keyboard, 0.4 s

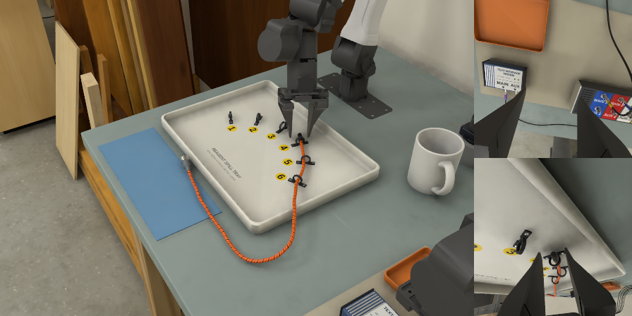R 111 612 824, 0 88 -48, 100 1 2, 34. L 263 507 308, -1 100 2, 51 2 -86, 75. Camera 1472, -2 63 77, 100 3 0

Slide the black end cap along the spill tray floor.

R> x34
